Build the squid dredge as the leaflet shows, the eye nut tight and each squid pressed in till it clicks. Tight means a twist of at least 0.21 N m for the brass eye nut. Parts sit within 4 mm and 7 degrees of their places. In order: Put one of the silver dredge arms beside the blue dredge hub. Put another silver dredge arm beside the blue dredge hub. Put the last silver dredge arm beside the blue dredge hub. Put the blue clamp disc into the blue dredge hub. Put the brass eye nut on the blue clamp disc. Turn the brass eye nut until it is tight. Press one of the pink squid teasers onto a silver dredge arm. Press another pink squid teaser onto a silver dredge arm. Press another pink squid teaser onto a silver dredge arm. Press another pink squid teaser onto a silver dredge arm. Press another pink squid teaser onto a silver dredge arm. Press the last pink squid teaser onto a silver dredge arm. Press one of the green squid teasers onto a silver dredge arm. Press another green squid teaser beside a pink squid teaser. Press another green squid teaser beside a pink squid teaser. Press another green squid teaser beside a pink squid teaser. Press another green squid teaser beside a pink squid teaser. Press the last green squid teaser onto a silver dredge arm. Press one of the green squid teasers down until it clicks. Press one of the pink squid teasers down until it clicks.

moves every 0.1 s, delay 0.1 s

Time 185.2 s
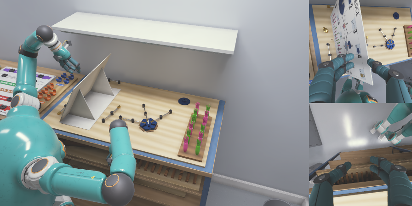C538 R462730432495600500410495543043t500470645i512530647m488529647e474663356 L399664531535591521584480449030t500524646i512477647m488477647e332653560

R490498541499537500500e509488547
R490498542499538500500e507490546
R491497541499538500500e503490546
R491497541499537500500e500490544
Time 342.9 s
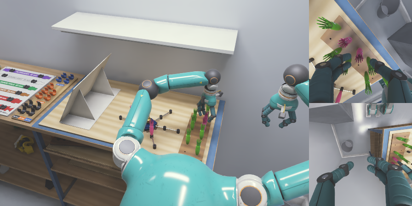C538 R616664429506599514408500538031t500475645i512524647m488523647e650647370 L566711495499600500544500410044t500531646i512470647m488470647e494667490

hold
hold
L500506500t500495500i500506500m500506500
L500514500
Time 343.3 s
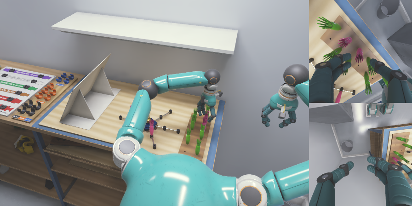C538 R616664429506599514408500539031t500475645i512524647m488523647e650647370 L566711495500600500544500410043t500531646i512470647m488470647e493668490

L500524500t500495500
L500530500t500495500i500506500m500506500
L500527500500500499500t500495500i500506500m500506500
L500519500t500495500i500506500m500506500
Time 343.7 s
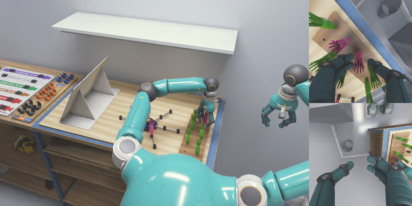C538 R616664429506599514408500539031t500475645i512524647m488523647e650647370 L566722495499600500544500410030t500524646i512477647m488477647e493672492

L500510500t500495500i500506500m500506500
Lt500495500i500506500m500506500
Lt500495500i500506500m500506500
Lt500495500i500506500m500506500
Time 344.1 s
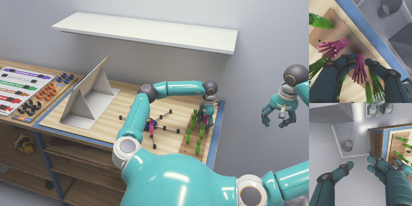C538 R616664429506599514408500539031t500475645i512524647m488523647e650647370 L566725495500600500544500410017t500518646i512484647m488484647e492675492

L500500500t500499500i500506500m500506500
Lt500485494i500512495m500512495
Lt500470483i500523488m500522488
Lt500460472i500530481m500530481
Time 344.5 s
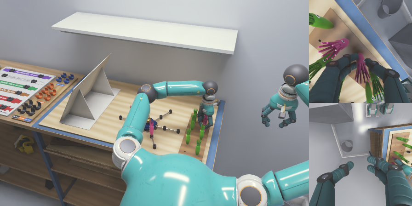C538 R616664429506599514408500539031t500475645i512524647m488523647e650647370 L566725495500600500544500410012t500517646i512488647m488488647e492675492

Lt500461473i500529482m500529482
Lt500462474i500531482m500530483
L500498500t500463475
L500490500
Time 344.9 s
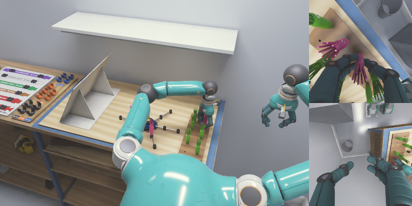C538 R616664429506599514408500539031t500475645i512524647m488523647e650647370 L566725495500600500544500410009t500514644i512488646m488488646e492675492

L500481500
L500471502501500500500
L498463506
L492456515502501500500
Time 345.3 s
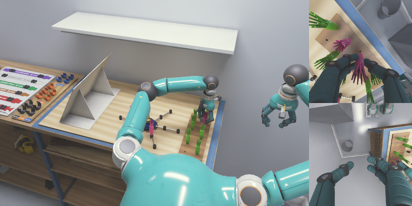C538 R616664429506599514408500539031t500475645i512524647m488523647e650647370 L566716495500600501544501410009t500514644i512488646m488488646e492671491

L484456523503502499500
L471464527504502499500e477479498
L459476527503503500500e463478498
L451493524502503501500e456489501
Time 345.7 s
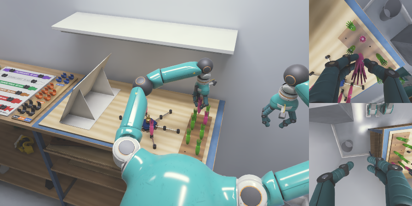C538 R616664429505599514408500539031t500475645i512524647m488523647e650647370 L557699505502600505542504409009t500514644i512488646m488488646e487663490

L448508521502503501500
L448519521501503502500
L450521522500503502500
L451523523499502502500
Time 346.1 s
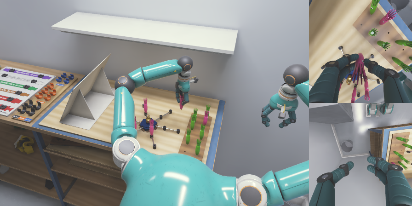C538 R616664429506599514408500538031t500475645i512524647m488523647e650647370 L534703515500600507537507407009t500514644i512488646m488488646e467662491

L453523523499502502500
L459523521500502502500
L467522517500502501500
L479521511e484507497
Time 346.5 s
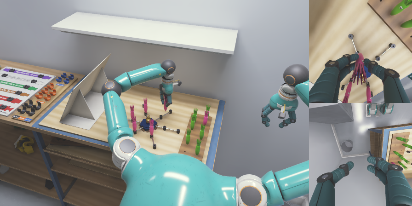C538 R616664429506599514408500538031t500475645i512524647m488523647e650647370 L515713525498600507534507406009t500514644i512488646m488488646e451668490

L489518505500501501500e493504499
L496511502e497501499
Le499502500
hold
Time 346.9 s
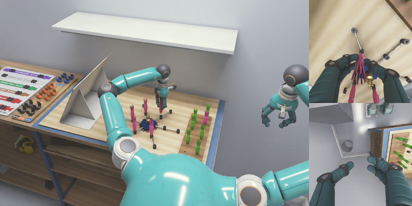C538 R616665429506599514408500539031t500475645i512524647m488523647e650647370 L511719527498600506533507406009t500514644i512488646m488488646e446670489

hold
hold
L500501500499500500500
L500502500497500499500
L500504500495500498500
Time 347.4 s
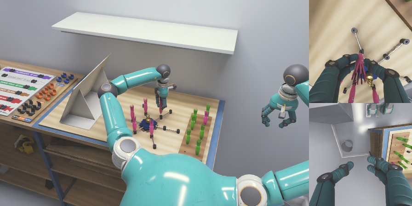C538 R616664429506599514408500538031t500475645i512524647m488523647e650647370 L511719527498600506533506406009t500514644i512488646m488488646e446671489

L500504500496500498500
L500502500498500499500
L500503500
L501505500
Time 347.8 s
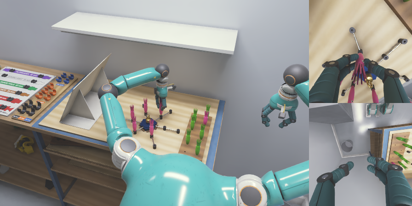C538 R616664429506599514408500539031t500475645i512524647m488523647e650647370 L511721527500600501533501406009t500514644i512488646m488488646e446672489

L500506500t500464476m500531482
L500505500
L500503500
hold
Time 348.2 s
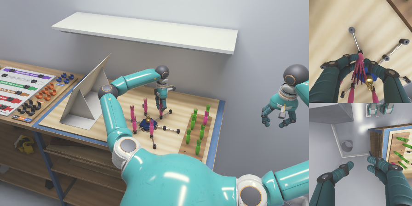C538 R616664429506599514408500539031t500475645i512524647m488523647e650647370 L511723527500600500533500406009t500514644i512488646m488488646e446673489

hold
L500500500
L500502500
L500505500
L499506500
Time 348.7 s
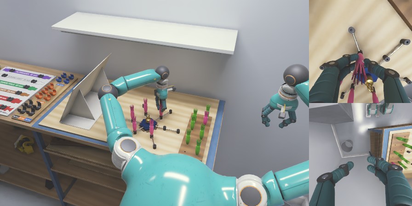C538 R616664429506599514408500539031t500475645i512524647m488523647e650647370 L511724527500600500533500406009t500514644i512488646m488488646e446673489

L499507500
L500509500
L500512500
L499514500
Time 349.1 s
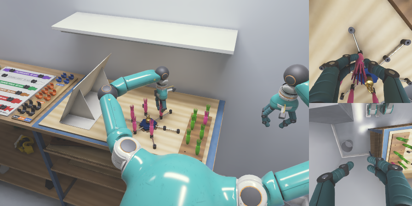C538 R616664428506599514408500538031t500475645i512524647m488523647e650647370 L511724527500600501533501406009t500514644i512488646m488488646e446673489

L499515500
L499518500
L499520500
L500501502499500500500
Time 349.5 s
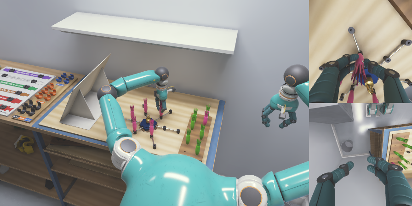C538 R616664428506599515408500538031t500475645i512524647m488523647e650647370 L511724527501600502533502406009t500514643i512488646m488488646e446674489

L500501501499500501500
hold
L500502500
R500500500
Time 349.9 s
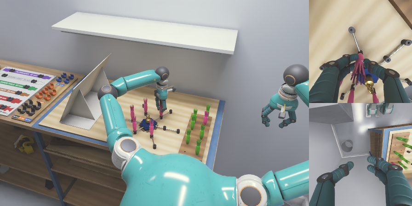C538 R616664429506599514408500539031t500475645i512524647m488523647e650647370 L511724527500600502533502406009t500514644i512488646m488488646e446674489

hold
L500502500499500500500t500471484i500524488m500524488
Lt500490496i500509497m500509497
L499501500499500501500t500501500i500499500m500499500
Lt500502500i500498500m500498500
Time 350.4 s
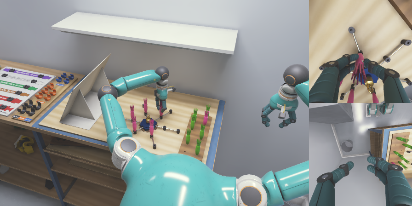C538 R616664429506599514408500539031t500475645i512524647m488523647e650647370 L511724527500600501533501406010t500515644i512487646m488488646e446674489

Lt500502500i500497500m500497500
Lt500503500i500497500m500496500
Lt500506500i500493500m500493500
Lt500506501i500493500
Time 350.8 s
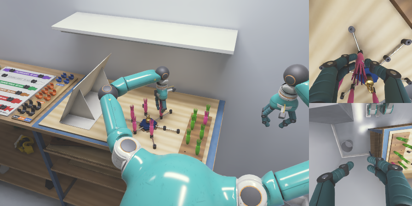C538 R616664429506599514408500539031t500475645i512524647m488523647e650647370 L511724527499600501533501406017t500518644i512484647m488484646e446674490

Lt500503501i500495500m500496500
L501498500t500504501i500495500m500495500
L500488499502500499500t500508500i500492500m500491500
L500475499504500498500
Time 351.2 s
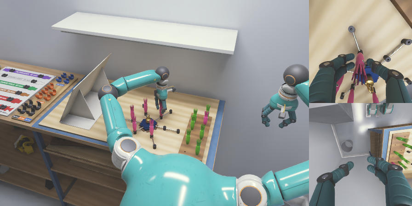C538 R616664429506599514408500539031t500475645i512524647m488523647e650647370 L511724527499600500533501406028t500523645i512478647m488479646e446674490

L500463500505500498500
L503457498506500498500t500502500
L517466488504499499500
L534480477501498499500e523487504
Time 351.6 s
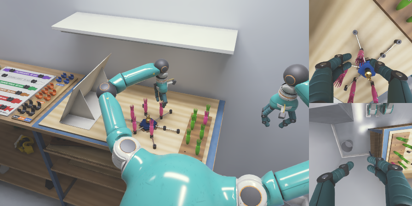C538 R616664429506599514408500539031t500475645i512524647m488523647e650647370 L511709526502600508533507406043t500530645i512471647m488471646e445669488

L549492476499497500500e536489507
L556498479498496500500
L558502480497496500500
L557503478497496500500
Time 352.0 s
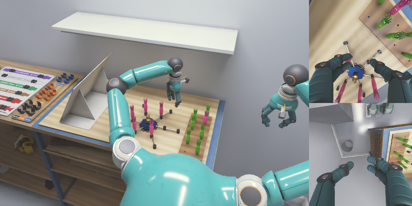C538 R616664429506599514408500539031t500475645i512524647m488523647e650647370 L530704517502600508537506407043t500531645i512470647m488470646e460664490

L557504477498496500500
L555505479498497500500
L550508487498498500500
L543511496498498501500
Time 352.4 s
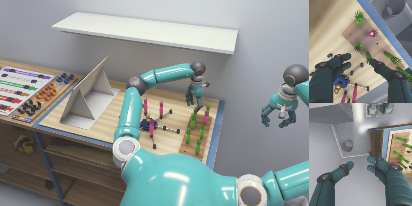C538 R616664429506599514408500539031t500475645i512524647m488523647e650647370 L555706507501600504543503410043t500531645i512470647m488470646e483664491

L533511503498498500500
L522510506498499500500
L511506505
hold
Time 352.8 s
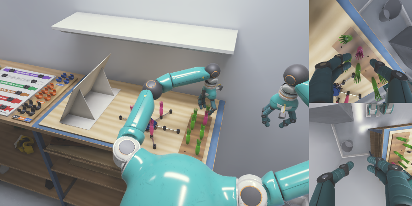C538 R616664429506599514408500539031t500475645i512524647m488523647e650647370 L570710507500600500545500411043t500531645i512470647m488470646e499667488

hold
hold
L500507500t500496500i500505500m500505500
L500515500
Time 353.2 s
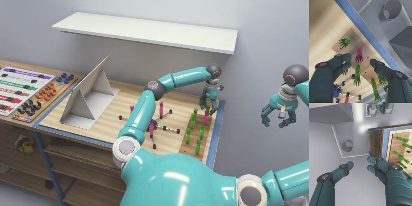C538 R616664429506599514408500538031t500475645i512524647m488523647e650647370 L571711508500600500545500411043t500531645i512470647m488470646e500667488

L499524500500501500500t500496500i500505500
L499529500t500496500i500505500m500504500
L500527500t500496500i500505500m500504500
L500520500t500496500i500505500m500504500e496505502
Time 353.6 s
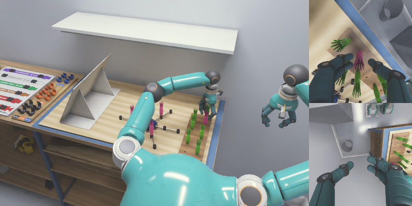C538 R616664429506599514408500539031t500475645i512524647m488523647e650647370 L571720508500600500544500410033t500526645i512476647m488475646e499672490

L500510499t500496500i500505500m500504500e498503501
Lt500496500i500505500m500504500e499500500
L500501500t500496501i500505500m500504501
Lt500496501i500505500m500504501
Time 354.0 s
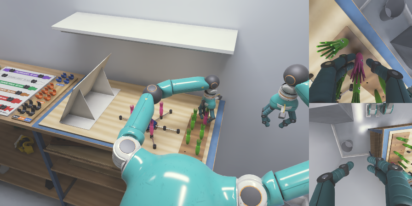C538 R616664429506599514408500539031t500475645i512524647m488523647e650647370 L571725508500600500544500410023t500521645i512482647m488480646e498674490

Lt500496500i500505500m500505500
Lt500494500i500505500m500506500
Lt500499500i500501500m500506500
Lt500499499i500502499m500501499
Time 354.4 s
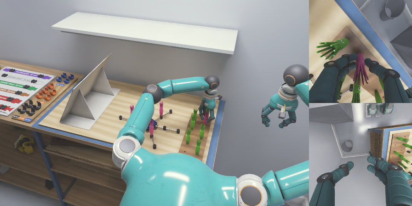C538 R616664429506599514408500539031t500475645i512524647m488523647e650647369 L571726508500600500544500410015t500517646i512486647m488485647e498674490

Lt500484492i500513494m500512494
Lt500469483i500524488m500522489
L500498500
L500490500m500522490
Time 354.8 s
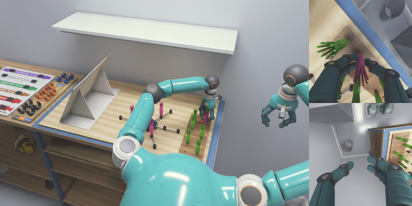C538 R616664429506599514408500539031t500475645i512524647m488523647e650647369 L571726508500600500544500410011t500515645i512488646m488487646e498674490

L500479499i500523489
L497469496t500473485
L491462493501500499500
L480456493503500499500
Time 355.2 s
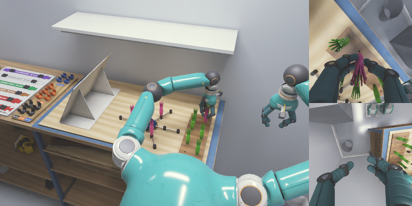C538 R616664429506599514408500539031t500475645i512524647m488523647e650647369 L570717507500600500544500410010t500514644i512488646m488487646e498670489

L468455495504500500500
L456465502503500500500
L448479508501501500500t500471483i500524488m500524488
L444499507499502501500t500468480i500527486m500527486
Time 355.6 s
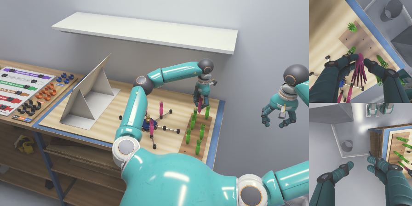C538 R616664429505599514408500538031t500475645i512524647m488523647e650647369 L557699505502600506544504410010t500514644i512488646m488487646e485661490

L444516502498502502500
L445526497498501503500t500467479i500529485m500528485e447511499
L447529493498501503500t500464476i500532482m500531483e449510495
L454528492498501502500
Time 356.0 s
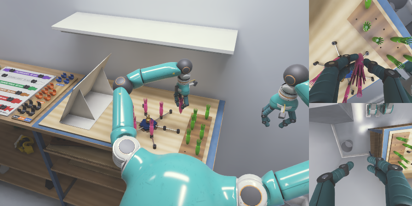C538 R616665429505599514408499538031t500475645i512524647m488523647e650647370 L533704507500600504542504409010t500514644i512488646m488487646e461664491

L462526494498501501500
L476525496498501501500
L488521498
L496513499
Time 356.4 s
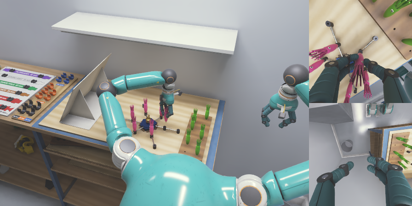C538 R616664429506599514408500538031t500475645i512524647m488523647e650647370 L516716504498600502540503409009t500514644i512488646m488487646e445669488

hold
L500500500
hold
hold
L500501500500500501500
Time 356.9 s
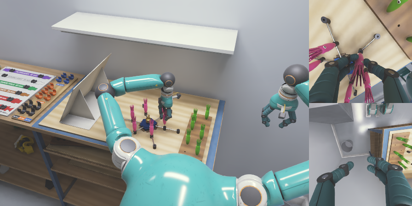C538 R616664429506599514408500539031t500475645i512524647m488523647e650647370 L515719504498600501540502408009t500514644i512488646m488487646e444670488

L501503500
L501505500
L501506499
L500506499
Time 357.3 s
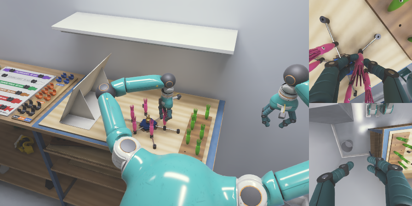C538 R616664429506599514408500539031t500475645i512524647m488523647e650647370 L515721504497600501540503409009t500514644i512488646m488487646e444670488

L500506500
L500505500
L500503500
hold
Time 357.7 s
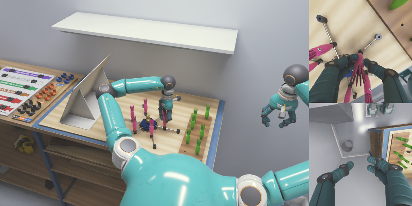C538 R616664429506599514408500539031t500475645i512524647m488523647e650647370 L515723503497600501540503409009t500514644i512488646m488487646e444671488

hold
L500500500
L500502500
L500505500
L500506500
L500506500
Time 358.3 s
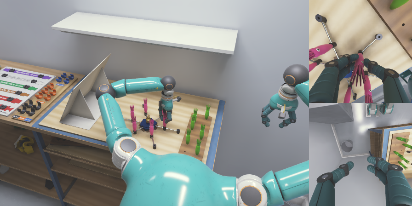C538 R616664429506599514408500539031t500475645i512524647m488523647e650647370 L515724503497600501540503409009t500514644i512488646m488487646e444672488

L500508500t500465477m500531482
L500510500
L500512500499500501500
L500514500t500464476i500531483m500530484
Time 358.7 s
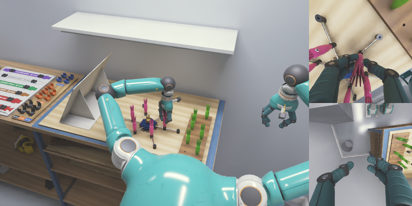C538 R616664428506599514408500538031t500475645i512524647m488523647e650647370 L515725503497600502540503409009t500513644i512488646m488487646e444672488

L499517500
L499518500
L500501501499500500500
hold
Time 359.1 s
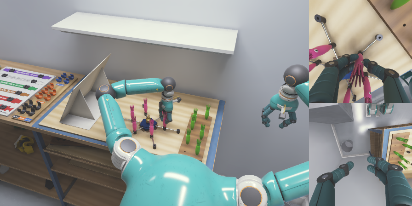C538 R616664428506599514408500538031t500475645i512524647m488523647e650647370 L516725503497600503541504409009t500513643i512487646m488486645e444672488

L500502501
hold
R500500500
hold
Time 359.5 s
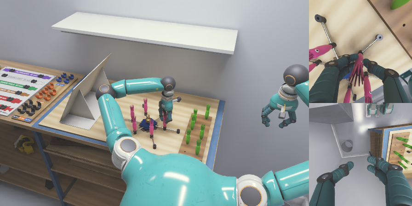C538 R616664429506599514408500539031t500475645i512524647m488523647e650647370 L515725504497600502540503409009t500513643i512487646m488486646e444672488

Lt500476487i500522490m500521491
L499501500499500501500t500494497i500506498m500505498
Lt500501500i500499500m500499500
L500501500t500502500i500498500m500498500
